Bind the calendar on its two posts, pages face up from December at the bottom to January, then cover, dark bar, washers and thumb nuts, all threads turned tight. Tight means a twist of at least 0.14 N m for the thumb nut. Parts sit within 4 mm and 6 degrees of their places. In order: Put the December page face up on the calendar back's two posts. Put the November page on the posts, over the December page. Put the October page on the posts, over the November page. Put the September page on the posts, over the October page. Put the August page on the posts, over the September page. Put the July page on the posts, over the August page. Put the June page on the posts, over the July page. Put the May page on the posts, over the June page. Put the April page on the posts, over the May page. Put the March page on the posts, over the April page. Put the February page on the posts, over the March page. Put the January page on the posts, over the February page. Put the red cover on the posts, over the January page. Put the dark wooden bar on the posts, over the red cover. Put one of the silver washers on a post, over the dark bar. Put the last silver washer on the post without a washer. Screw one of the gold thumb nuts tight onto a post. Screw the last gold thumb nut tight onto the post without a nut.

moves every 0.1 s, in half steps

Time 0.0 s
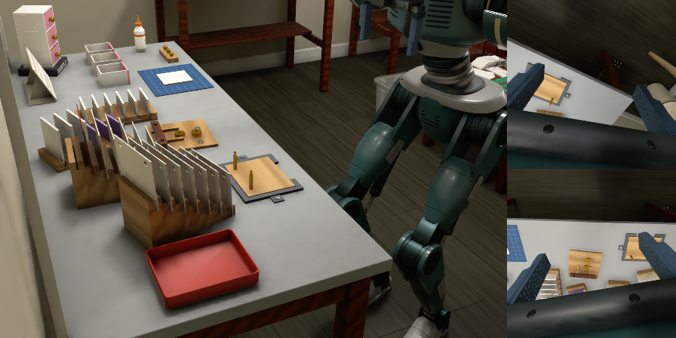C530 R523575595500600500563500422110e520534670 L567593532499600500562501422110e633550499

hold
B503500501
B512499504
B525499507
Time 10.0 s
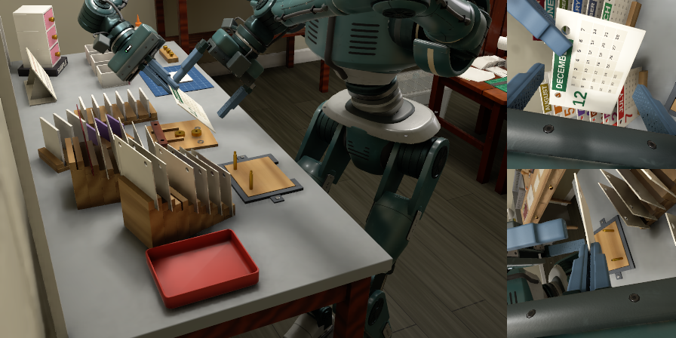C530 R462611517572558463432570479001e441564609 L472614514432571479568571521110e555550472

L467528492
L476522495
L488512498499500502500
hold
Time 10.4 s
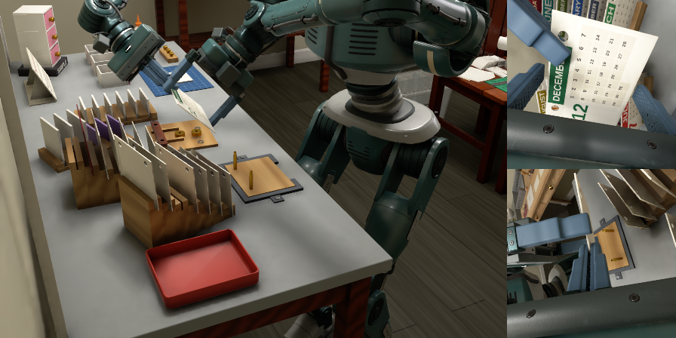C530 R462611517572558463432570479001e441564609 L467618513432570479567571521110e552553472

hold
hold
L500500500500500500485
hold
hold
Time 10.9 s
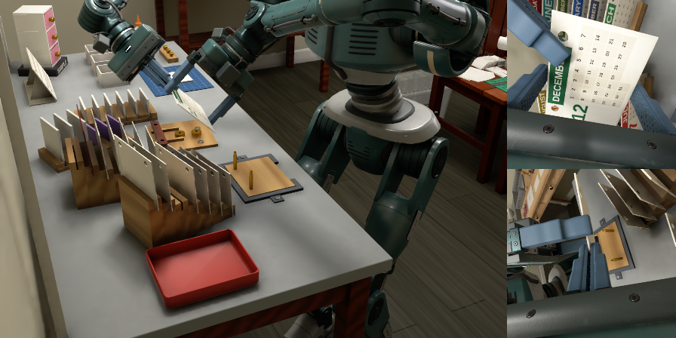C530 R462611517572558463432570479001e441564609 L467618513432570479567571521100e551553472

hold
hold
L500500500500500500494
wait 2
R500500500500500500515
hold
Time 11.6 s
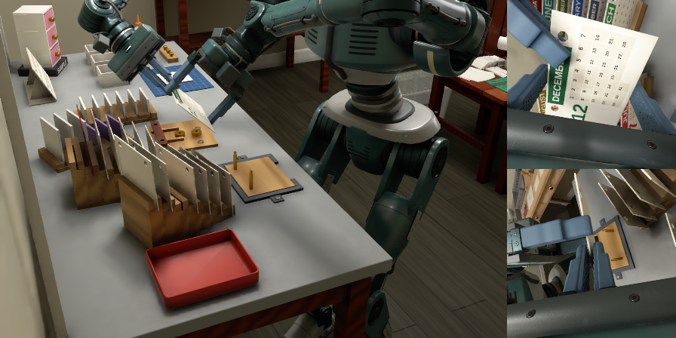C530 R462611517572558463432570479012e441564609 L467618513432570479567571521099e551553472

hold
hold
R492494506
R475482513
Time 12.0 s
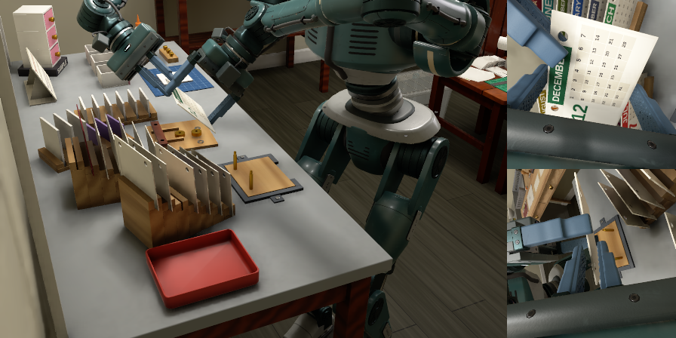C530 R461610518572558463432570479016e441564610 L467618513432570479567571521099e551553472

R460482521496502505500
R452496525491502516500
R449514528487500527500e502516540 L511494504502500494500
R448528526485500535500 L530482511505498485500
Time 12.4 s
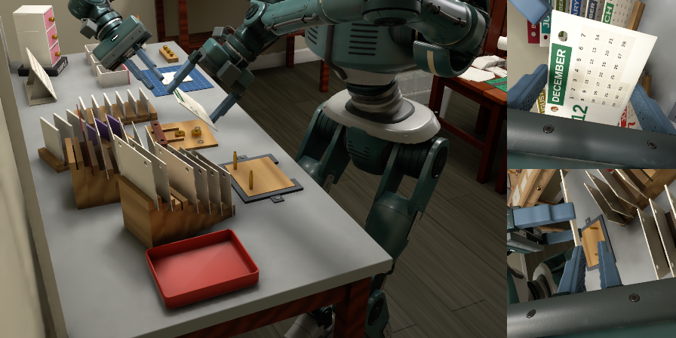C530 R452610522566563459425562476016e441565616 L467618513433571479568570521099e552553472

R450534526484500537500 L552488522510496476500
R450534526486498538500 L566516529512496468500
R452534525488498538500 L574548531513496464500
R456538522488498538500 L578566532514496462500
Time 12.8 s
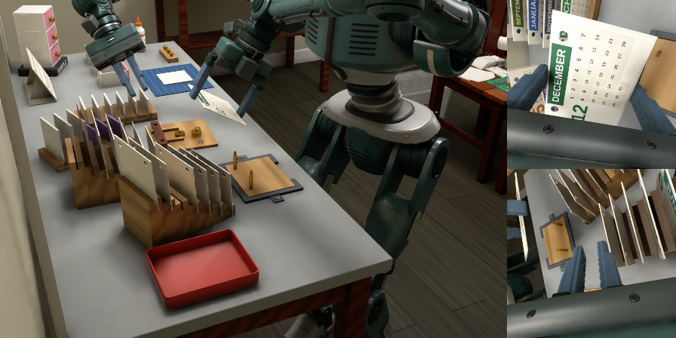C530 R441618528545575451411533470016e443568624 L482623519452587485582550529099e553551472

R463542518488498538500 L579572535516494461500e485524500
R476550511492496539500e506522529 L579572535514494460500
R486548504493496537500 L579572535514494460500
R492542500495498530500 L580570533514496462500
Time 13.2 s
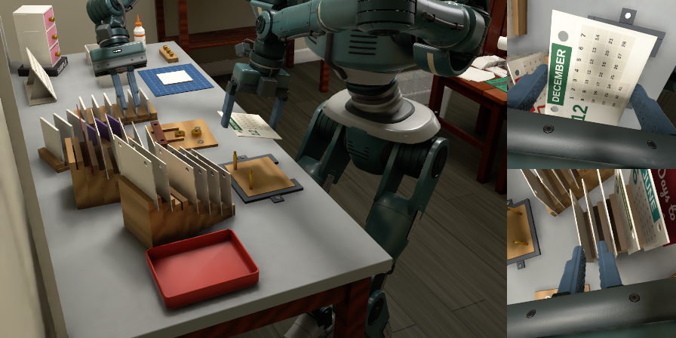C530 R436627530525581447406506466016e444572630 L499638527479597493590522536099e550557472

R494528500496498520500 L568570529511496464500
R498516499 L550570520511496466500
R497506501501500503500 L527554513508496475500
R500502500 L511526505504498489500
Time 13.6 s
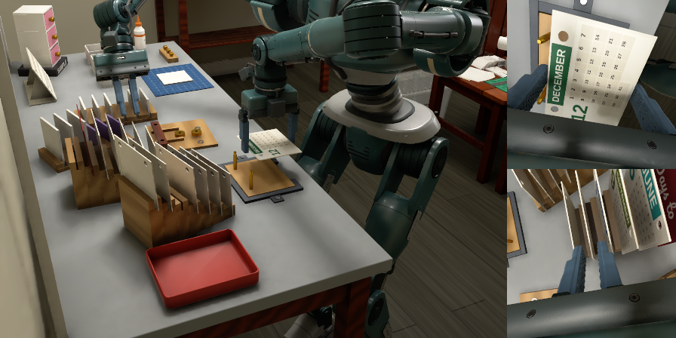C530 R435630530520582446406500465016e444573632 L508650530500600500592500540099e546567472

R502500501500500500500 L502506501
hold
R500500500
hold
hold
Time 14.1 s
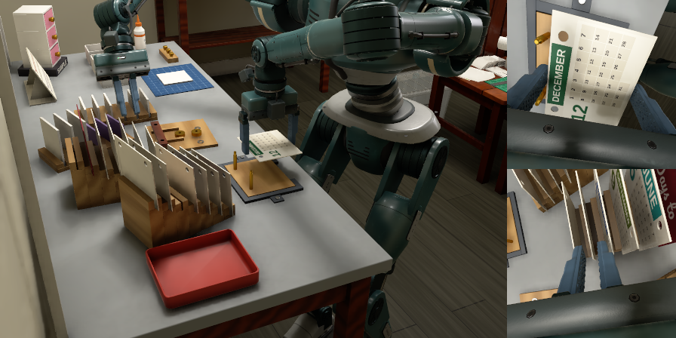C530 R435630530520582446406500465016e444573632 L508650530500600500592500539099e545567472

R508512488 L491504489502500501500
R513526477 L480508477504498501500
R518538470 L473512466506498502500
R515540471 L474512469
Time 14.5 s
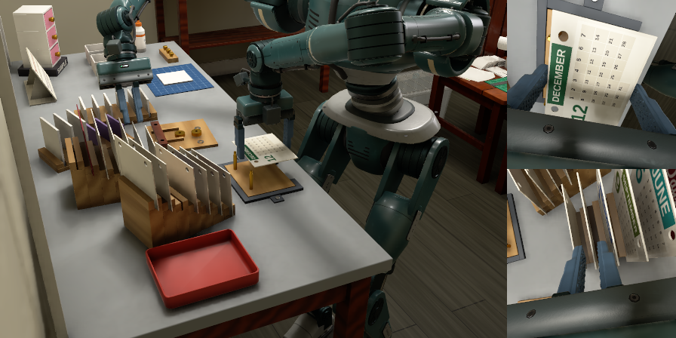C530 R438635526520582446406500465016e443573628 L504652526499600502592500540099e547570470

R512530481 L483508480501500503500
R507516490500500500484
R503506497 L500504500
L500510500
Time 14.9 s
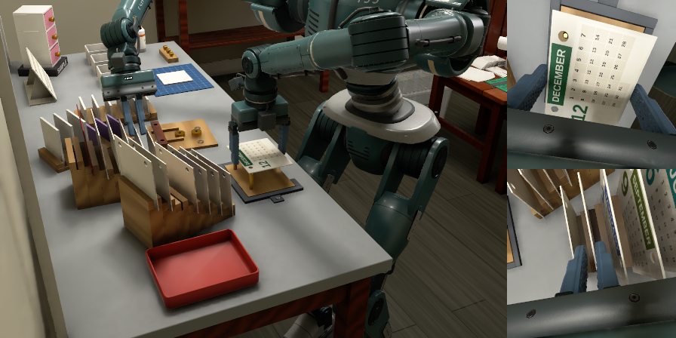C530 R440639523520582446406500465008e442574624 L502653524498600503592501540099e548571469

L500518500
L500522500
L499518502
L500512500
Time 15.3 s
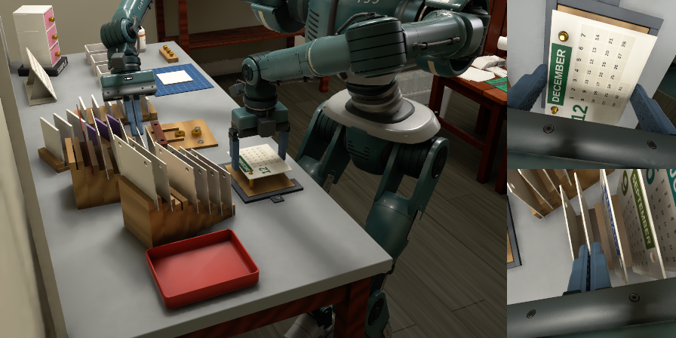C530 R440639523520582446406500465001e442574624 L502657524498600503592501540099e547573469

hold
hold
hold
L500510500
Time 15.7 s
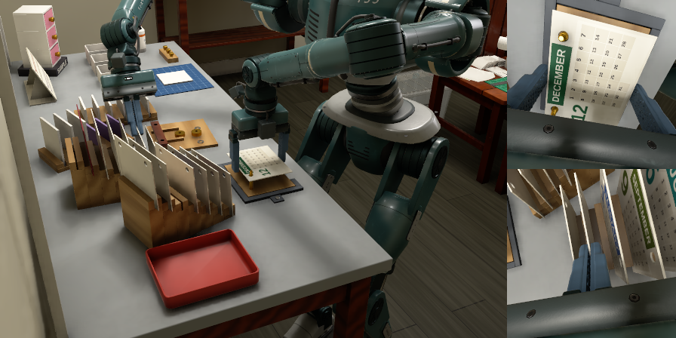C530 R440639523520582446406500465001e442574624 L502658524498600503592501540099e547573469

L500522500
L499530502
L499528502
L500520500
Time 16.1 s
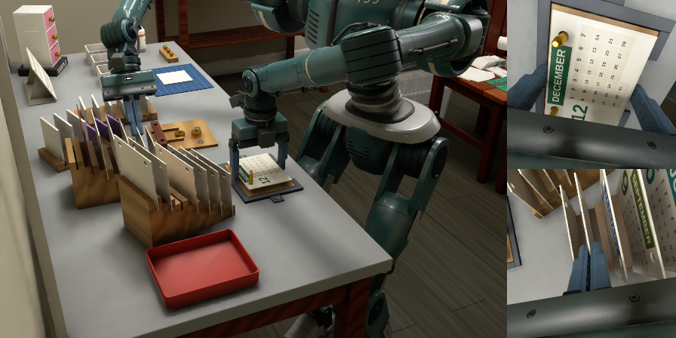C530 R440639523520582446406500465001e442574624 L502664524498600502592501540099e546577470

L500508500500500500511
hold
hold
hold
R500498500 L500496500
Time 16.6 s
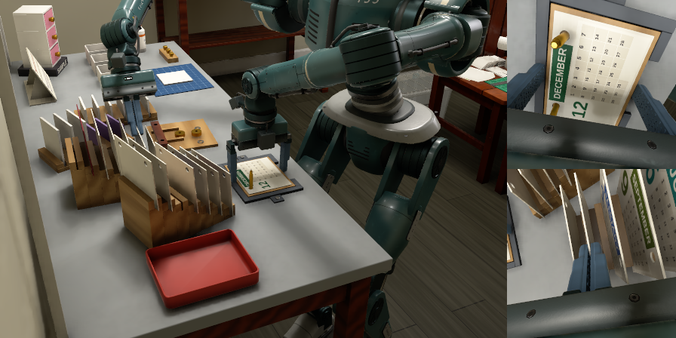C530 R440639523520582446406500465001e442574624 L502664524498600502592501540110e546577470

R500488500 L500480500
R500474500 L500460500
R500450500 L500434500499500504500e514454496
R501426498e506476508 L499414497498500508500e520442496
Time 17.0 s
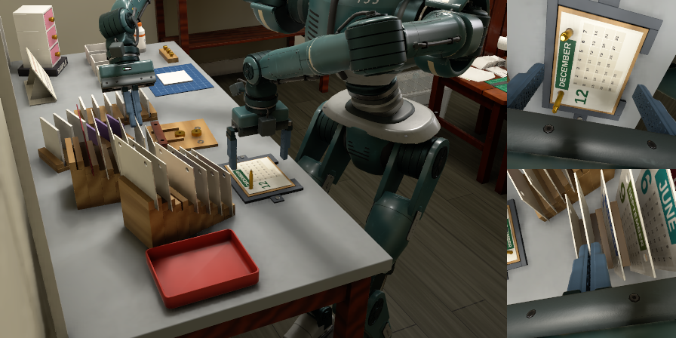C530 R439632523520582446406500465001e442573625 L502654524496600502592503540110e547572469

R503406497501500498500e508468507 L495400496495502517500e529430494
R508396496500500494500e507470504 L490396497489504528500
R521398494503502484500e505472497 L485396495487506534500
R533406489504502474500e502472486 L479398494487506536500
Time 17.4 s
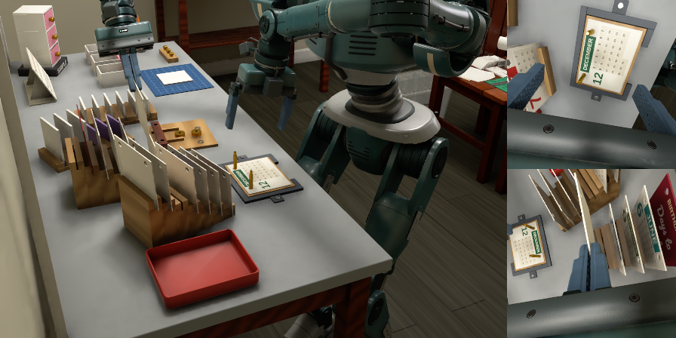C530 R442611523526581447406508466001e444566626 L500632523477597495590524536110e554557468

R545416484506502466500 L468402488486504538500
R550422482509504463500 L457402485484504537500
R549436484510504461500 L447402482484504537500
R546458485510502461500 L443406480482504536500
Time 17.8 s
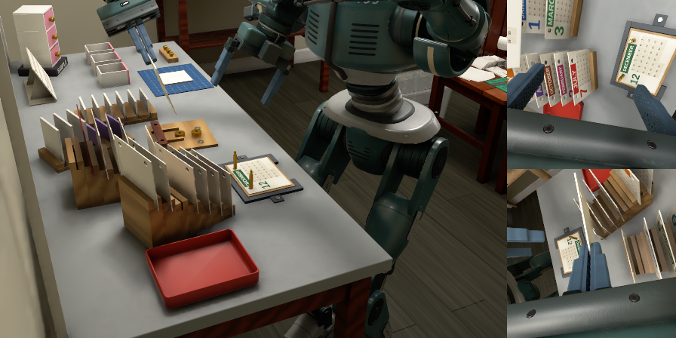C530 R452596519546575451411534469001e443562620 L491611520451586486581551530110e561546469

R541492490512502460500 L445418481482504536500
R535522490514502462500 L450442485483504535500
R527552494516502463500 L456490486488504526500
R525566495515500465500 L460534488493502517500
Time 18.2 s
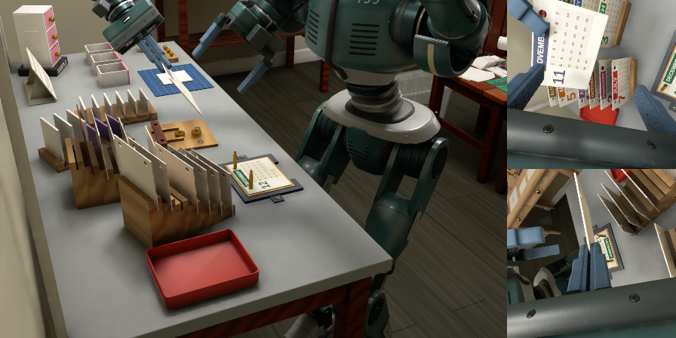C530 R459602518564564458424560475001e442564615 L481604517434572479569569521110e562542471

R518562497513500473500e491524476 L462552488
R513548498508500480500 L466544489
R509526499505500489500 L477528493
R504514501 L487514496
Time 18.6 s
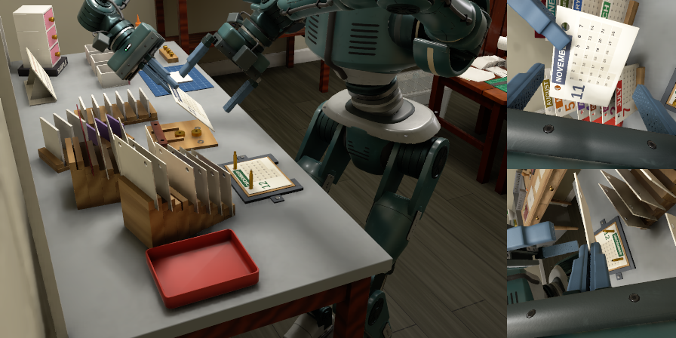C530 R462611517572558462432571479001e440569611 L475612515433571479568571521110e557548471

R500504500 L494506498
R500502500500500500500
hold
hold
L490508499
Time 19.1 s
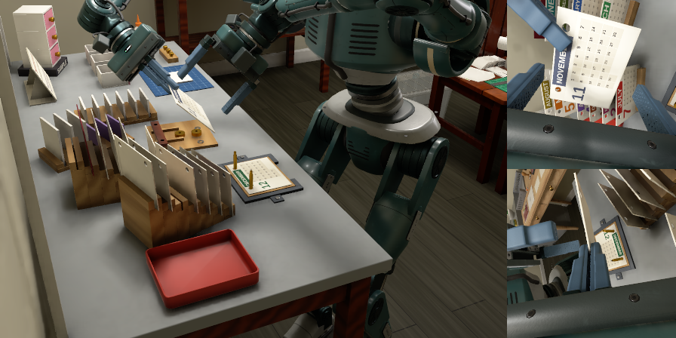C530 R462611517572558462432571479001e440569611 L474612514433571479568571521110e556549471

L476518495499502502500e487508507
L467526492
L467528492
L476522495
